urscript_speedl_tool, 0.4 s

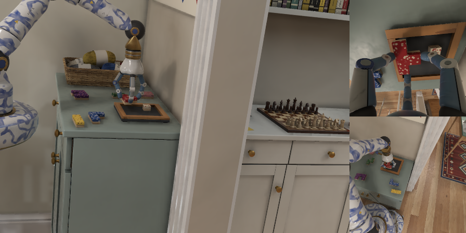R -115 474 1759, 2 100 -1, 94 -2 -33, 61, tips 0 -39 146, 35 19 146, -33 18 147. Base. Camera 541, 3 29 96, 99 -12 0

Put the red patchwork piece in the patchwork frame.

speedl(in_tool([0.000, 0.001, 0.009, 0.00, 0.00, 0.02]), a=5)
rq_move(172)
set_thumb([0.000, 0.000, 0.000])
set_index([0.000, 0.000, 0.000])
set_middle([0.000, 0.000, 0.000])
set_base([0.000, 0.000, 0.000])
